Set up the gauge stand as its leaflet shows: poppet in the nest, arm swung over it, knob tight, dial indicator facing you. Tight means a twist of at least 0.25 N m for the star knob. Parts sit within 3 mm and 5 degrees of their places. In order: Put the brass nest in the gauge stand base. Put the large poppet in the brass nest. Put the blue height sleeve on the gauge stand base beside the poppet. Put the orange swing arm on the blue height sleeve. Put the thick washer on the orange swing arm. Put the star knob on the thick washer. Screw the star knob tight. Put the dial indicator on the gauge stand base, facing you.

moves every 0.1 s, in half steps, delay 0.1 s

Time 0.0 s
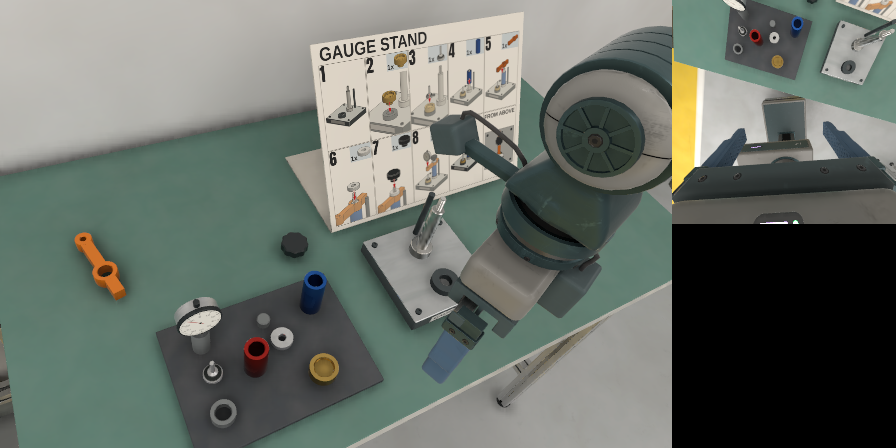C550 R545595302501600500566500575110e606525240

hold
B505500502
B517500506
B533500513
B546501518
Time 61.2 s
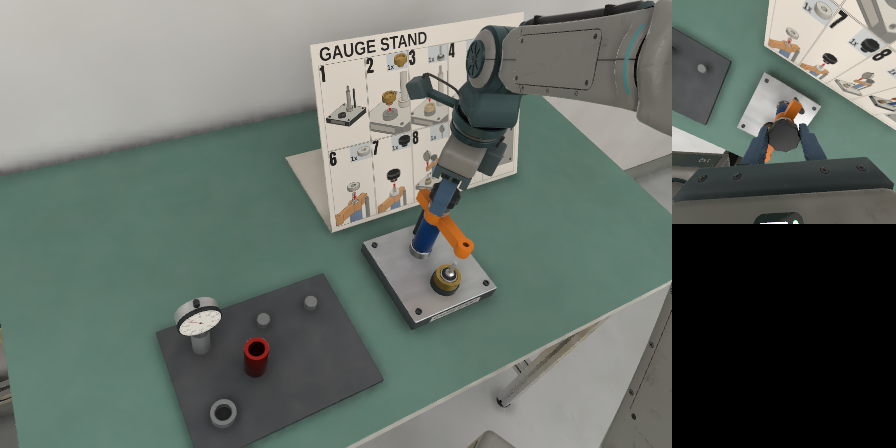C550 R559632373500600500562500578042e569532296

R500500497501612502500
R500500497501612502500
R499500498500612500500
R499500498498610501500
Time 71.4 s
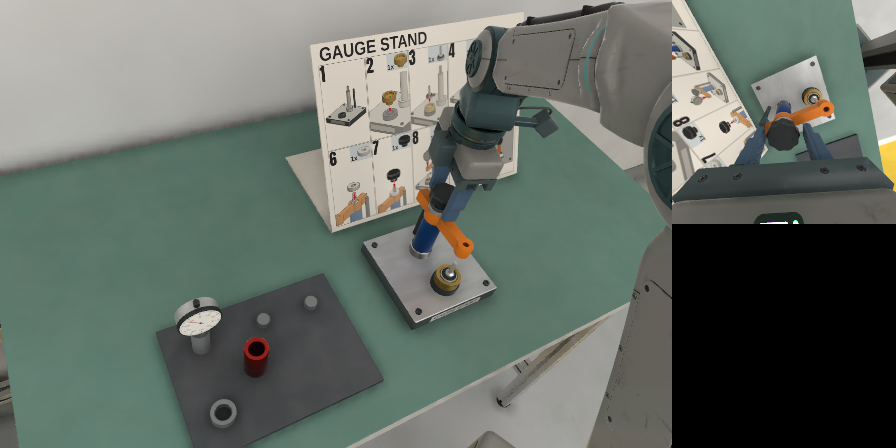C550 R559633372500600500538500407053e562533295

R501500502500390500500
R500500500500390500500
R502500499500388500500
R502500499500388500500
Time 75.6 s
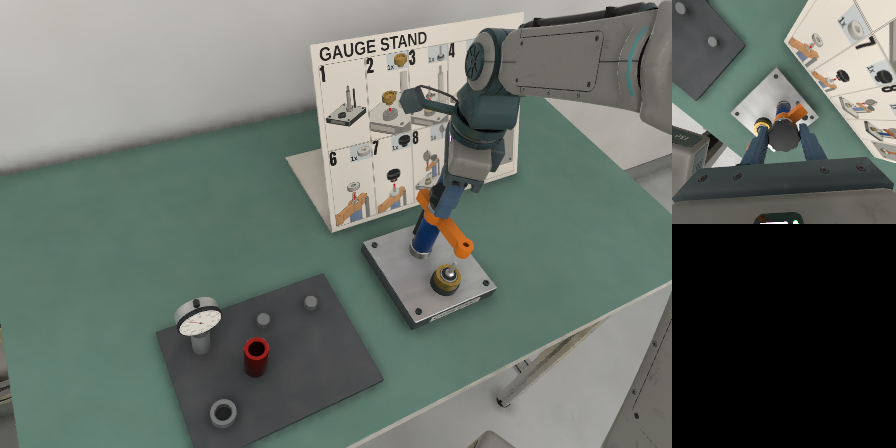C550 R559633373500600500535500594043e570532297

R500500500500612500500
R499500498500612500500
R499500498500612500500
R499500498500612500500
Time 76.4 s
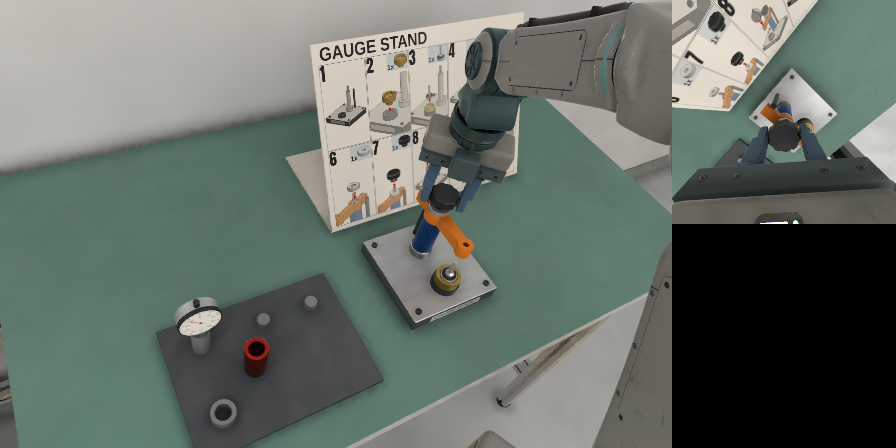C550 R559633373501600500589499455043e564532296

R499498498500612503500
R499498498501612502500
R499498498501612502500
R499498498501610502500
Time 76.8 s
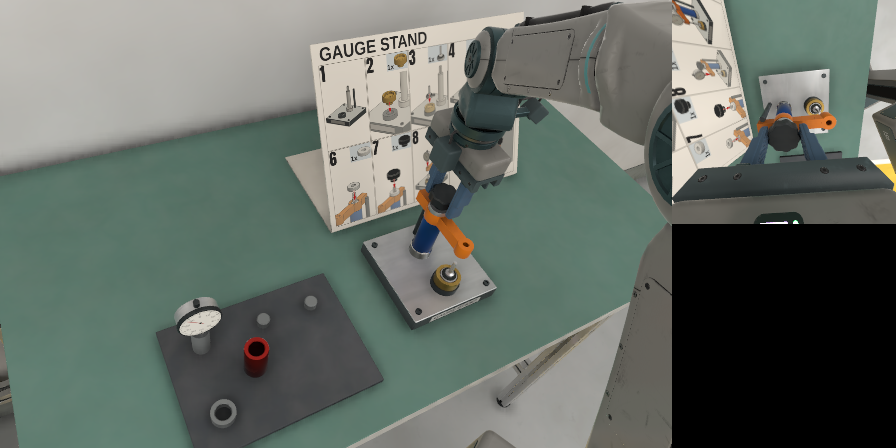C550 R559633373501600499526499404043e560533295

R499498498501610502500
R499498498501612502500
R499498498503612500500e488500497
R499498498503608500500
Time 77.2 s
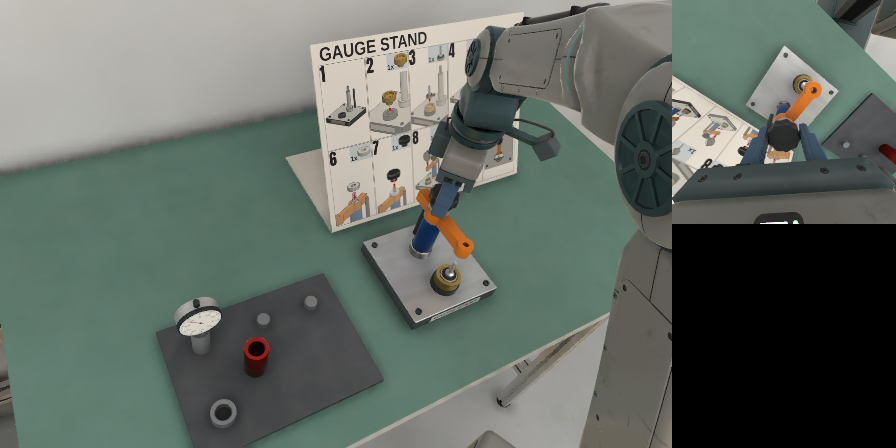C550 R559633373500600499446499416043e556534295

R499498498503592500500
R499498498503570500510
R499498498502540499509
hold
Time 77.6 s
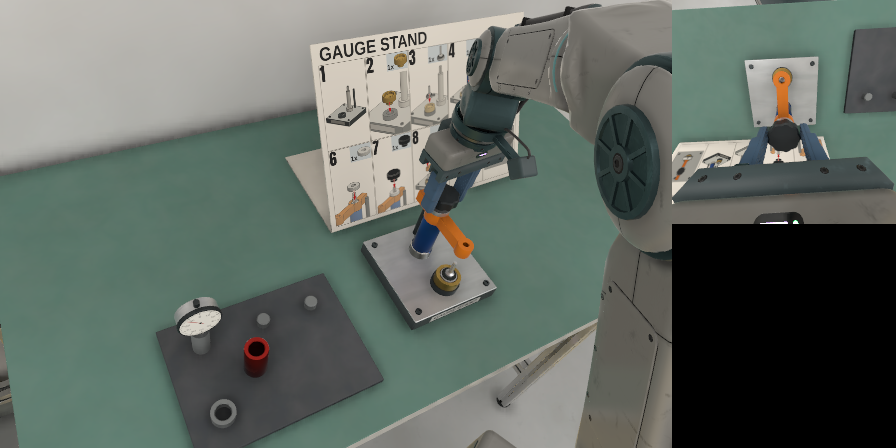C550 R559633372500600500411500454052e553534295

hold
R501500502500492500500
R500500500500456500500
R500500500500420500500
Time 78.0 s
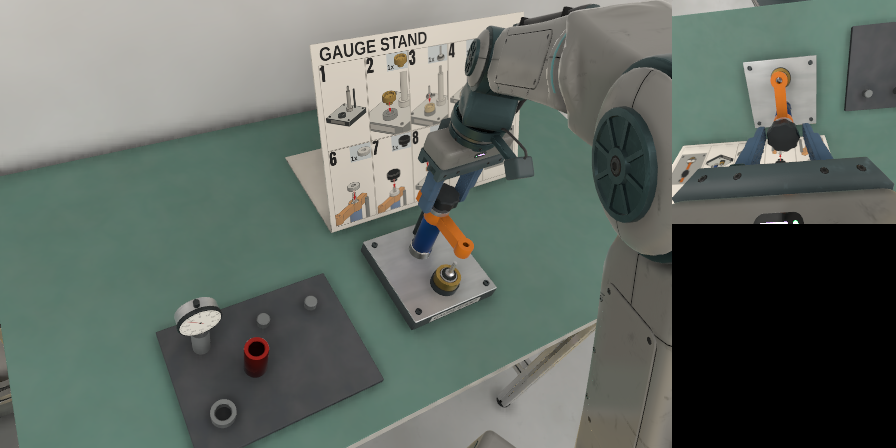C550 R559633372500600500418500443052e554534295

R501500502500402500500
R501500502500398500500
R500500500500398500500
R500500500500398500500
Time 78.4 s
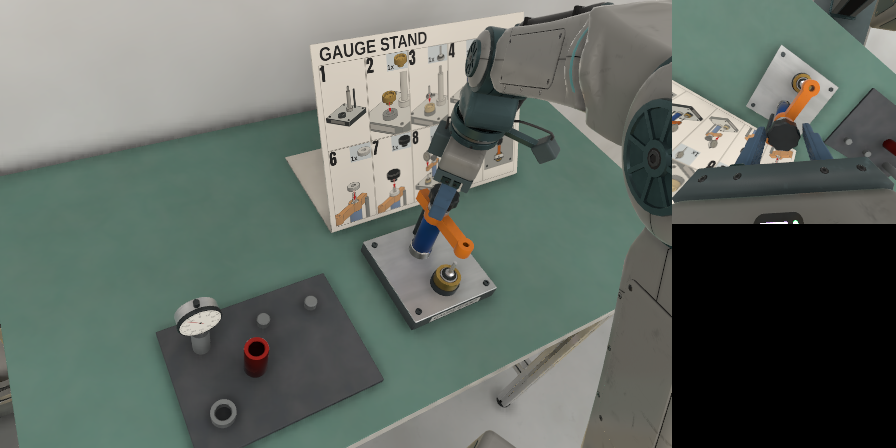C550 R559633373500600500478500402052e559533295

R500500500500398500500
R500500500500400500500
R502500499500400500500
R500500500500398500500
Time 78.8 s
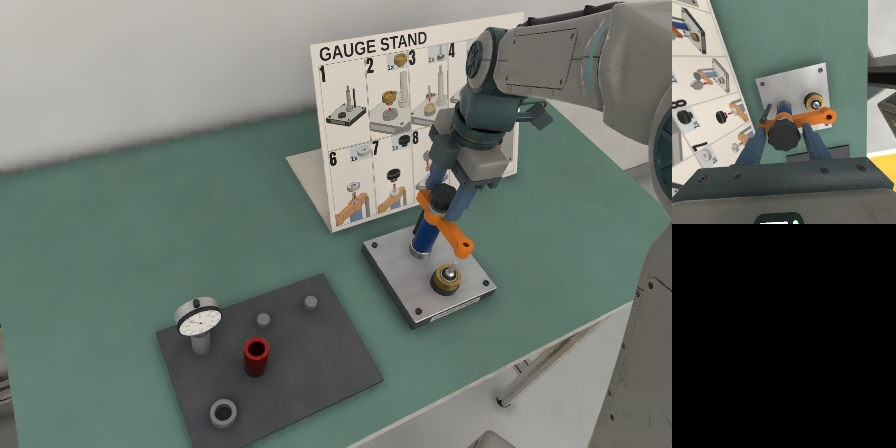C550 R559633373500600500552500414052e563533296

R500500500500398500500
R500500500502398499500
R500500500502398499500
R500500500499398498500
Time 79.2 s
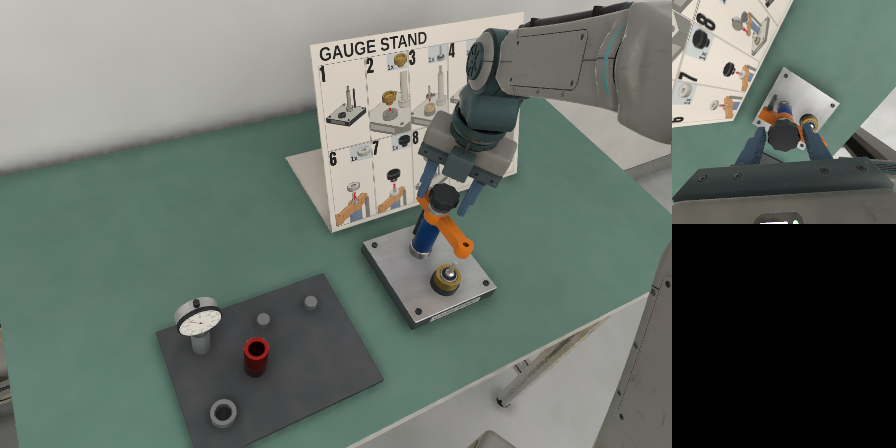C550 R559633373500600500597500475052e566532296

R500500500499400498500
R500500500500400500500
R499500498500398500500
R500500500500400500500
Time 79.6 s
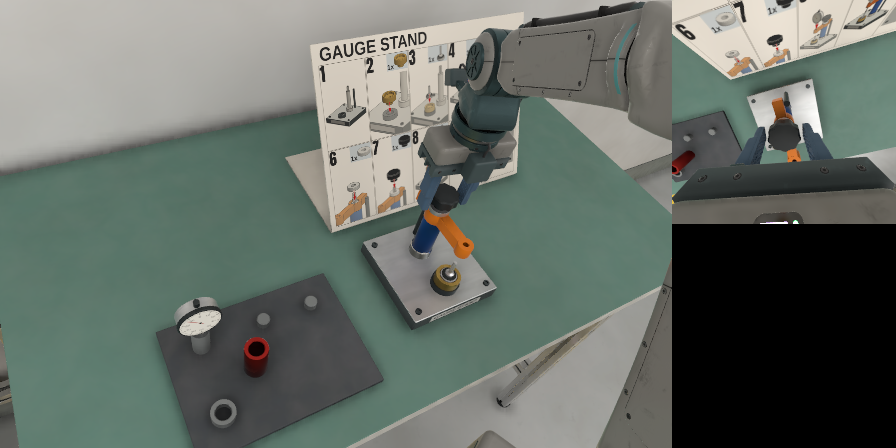C550 R559633373500600500587500548052e568532296

R500500500500414500500
R500500500500432500500
R500500500502462499500
hold
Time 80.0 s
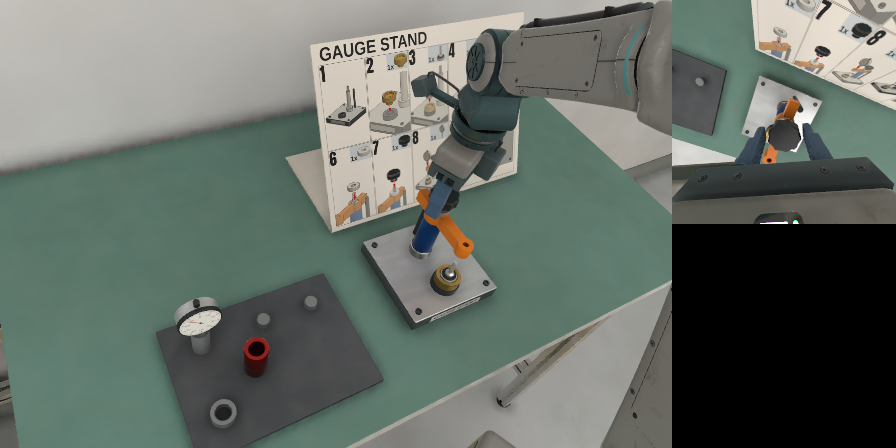C550 R559633373500600500553500585052e570532297

R500500500500498500500
R500500500500500500460
R500500500500500500460
R499500498500500500490
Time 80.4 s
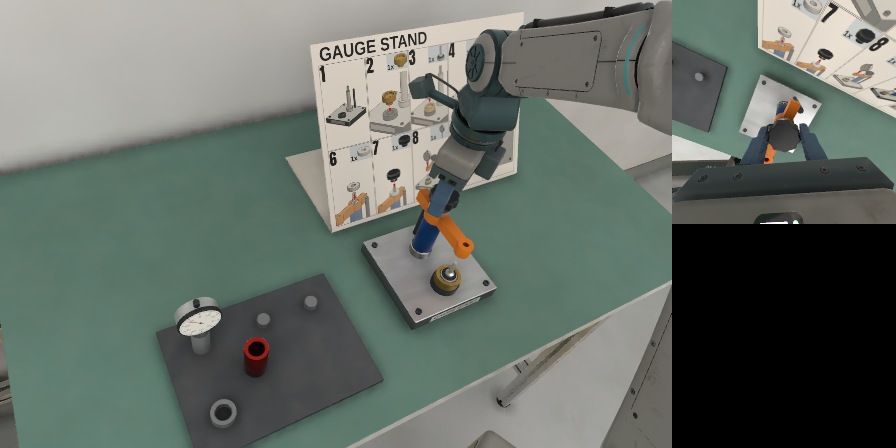C550 R559633373500600500553500585043e570532297

R499500498500500500490
R500500497500500500490
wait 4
R499500498500544500500
R499500498500588500500
R499500498498604501500
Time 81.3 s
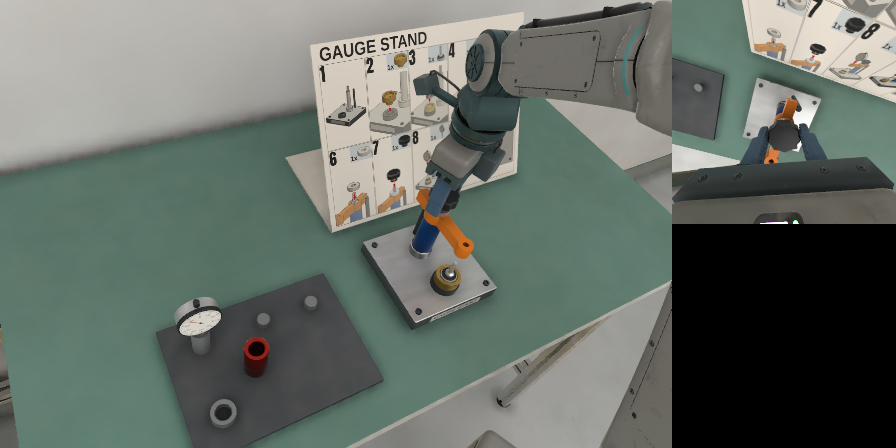C550 R559633373500600500576500565043e569532296

R499500498498604501500
R499500498498604501500
R499500498500604503500
R499500498500604503500
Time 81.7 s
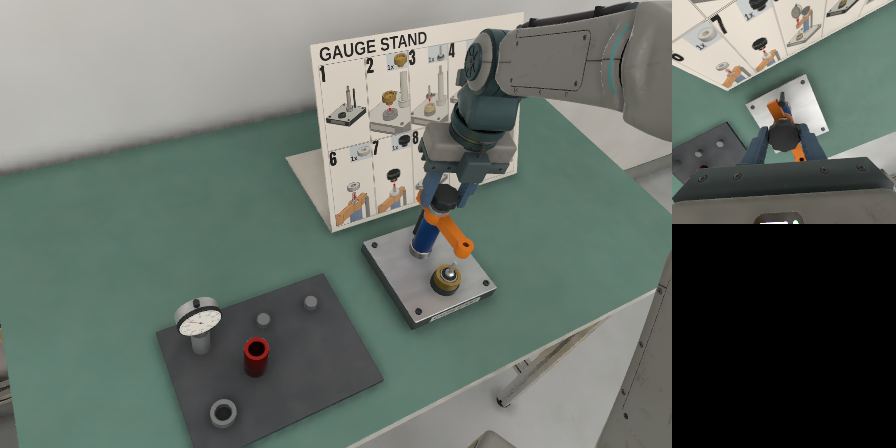C550 R559633373501600500600499492043e566532296

R499500498500604503500
R499498498501604502500
R499498498501606502500
R499498498501606502500
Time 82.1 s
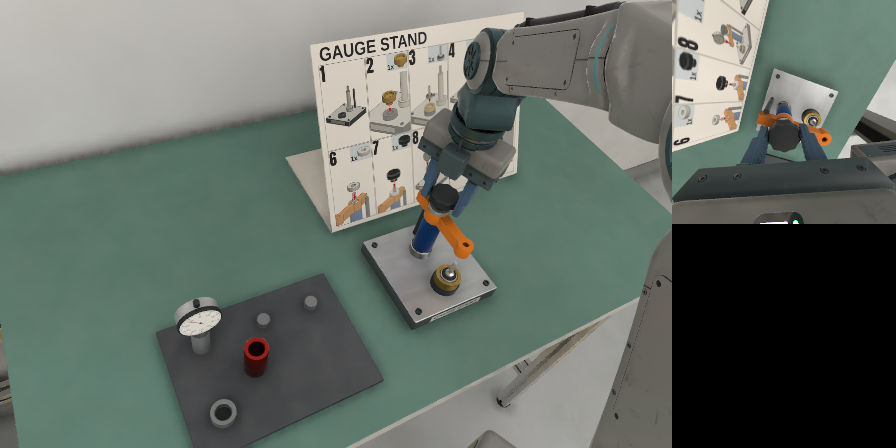C550 R559633373501600499565499424043e563533296

R499498498502604503500
R499498498502604503500
R499498498502604503500
R499498498503604500500
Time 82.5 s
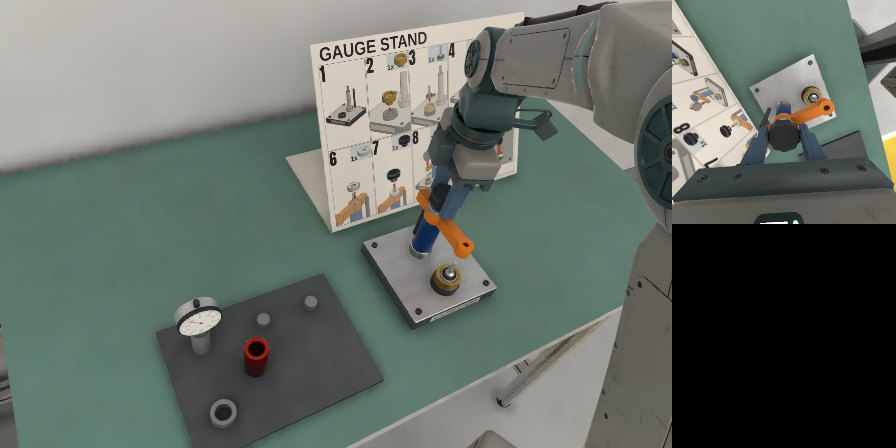C550 R559633373500600499492499400043e559533296

R499498498503602500500
R499498498503590500500
R499498498503574500500
R499498498502556499500
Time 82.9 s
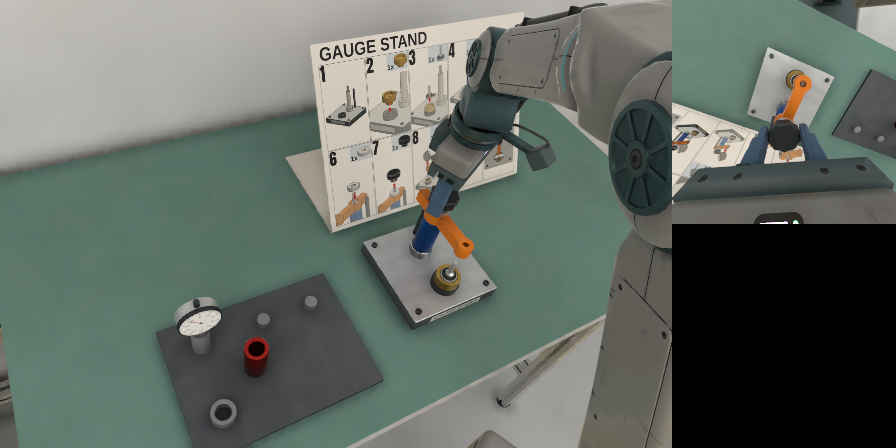C550 R559633373499600499433499426043e555534295

R499498498502540499500
R499498498502522499500
hold
R499498498502504499500
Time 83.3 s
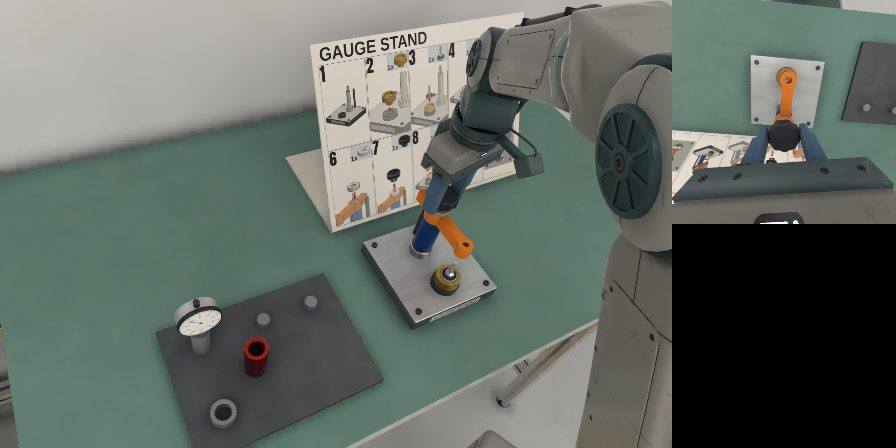C550 R559633373500600500421499439043e554534295

hold
R499500498500500500500
hold
hold
hold
R500500500
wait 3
R500500500500500500514
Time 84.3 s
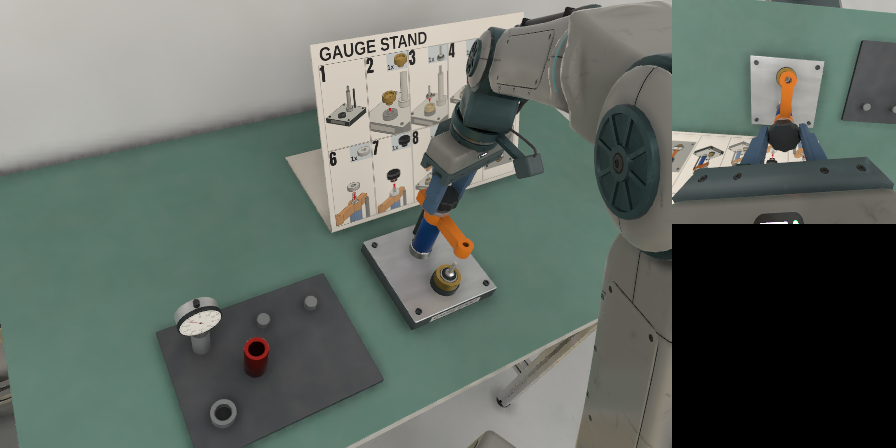C550 R559633373499600500420499439043e554534295

R499498498
R499496498502502499500
hold
hold
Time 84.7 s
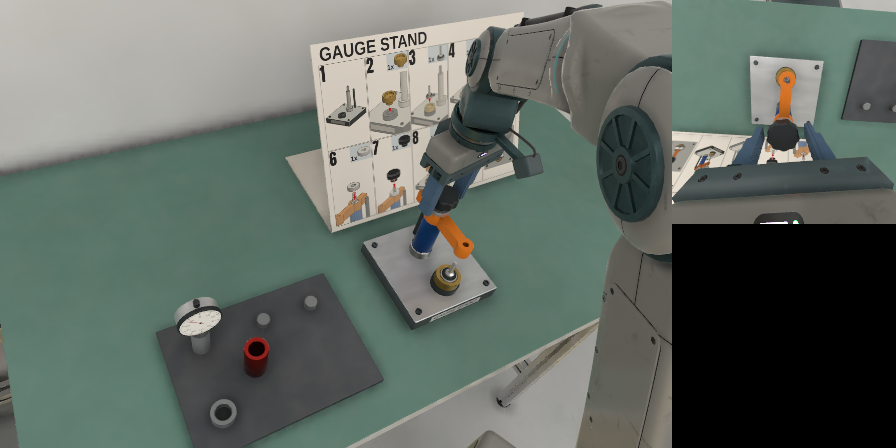C550 R559633372500600500420500440057e554534294

hold
R500478500
R496454498500498500500
R473446483500486500500
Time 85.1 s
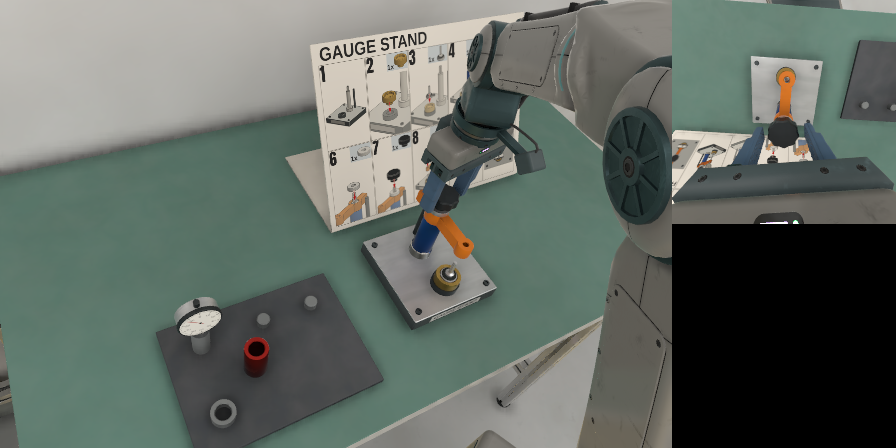C550 R559628372500600500420500440057e555533292

R444450467500474500481
R423468455500466500500
R412486450500460500500
R408498448499454498500
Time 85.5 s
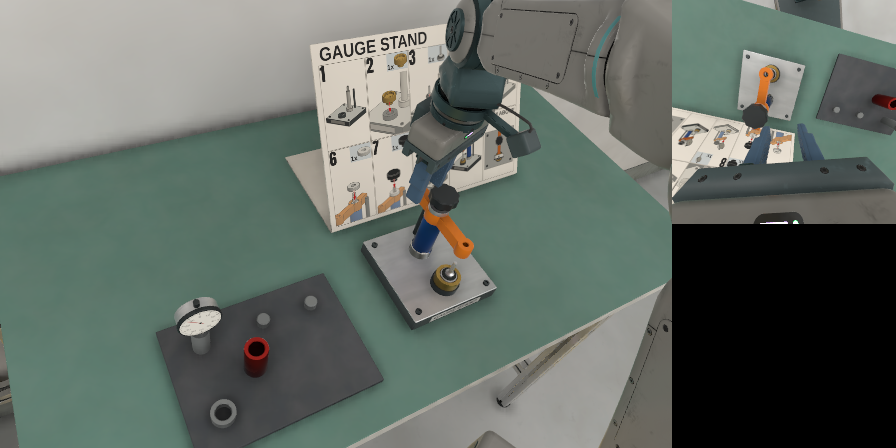C550 R544621364500600501437500422038e559529283

R407502447497450500500
R408506445498448501500
R410510447500448500500
R410512447500448500500
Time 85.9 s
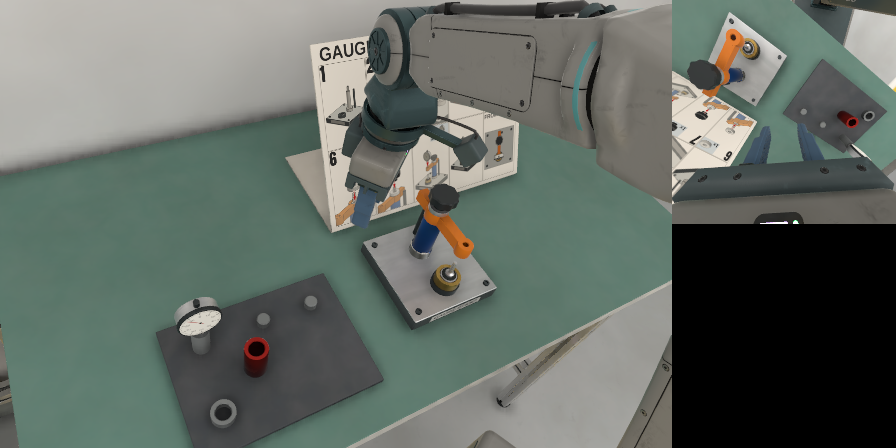C550 R524622352500600500471500404038e558529279

R408514448498448501500
R408514448498448501500
R410516447500448500500
R410518447501450502500
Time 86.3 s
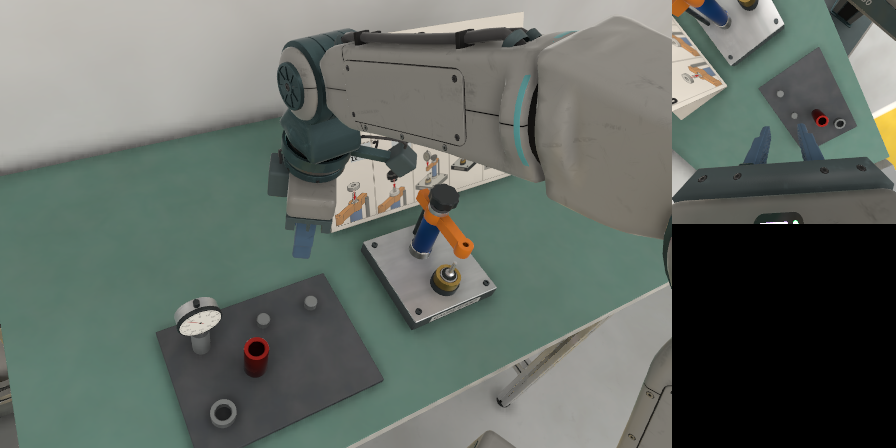C550 R504625341501600500510500401038e552530277

R411520449498454501500
R414522449498460501500
R419524453500466500500
R436522463500474500500
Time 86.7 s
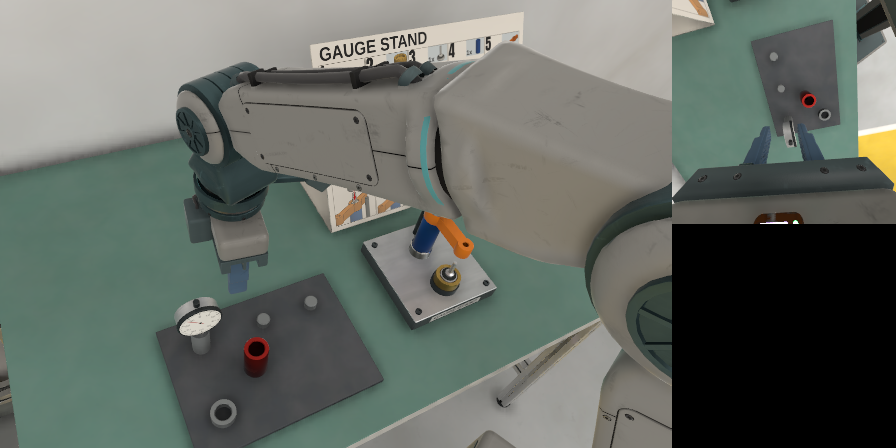C550 R486630330501600500540500409038e544533277

R455518476501484502500
R478512486
R494502495498498501500
hold
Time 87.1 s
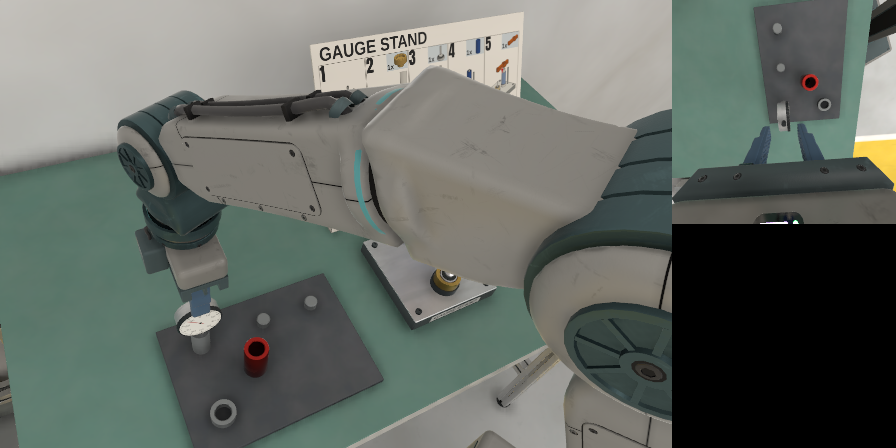C550 R480633326500600500547500412038e540534277

R501500502500500500500
R501504502
R501520502
R502540503
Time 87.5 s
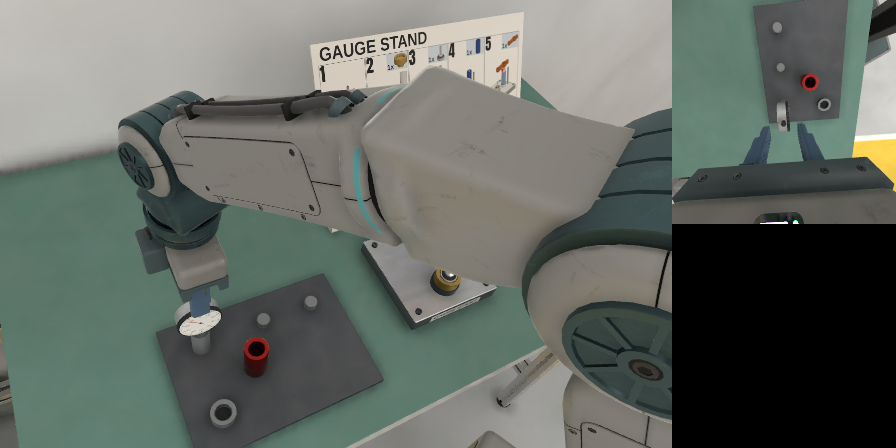C550 R480634326500600500547500412038e540535277

R502552503
R503554500
R500546500
R499538498
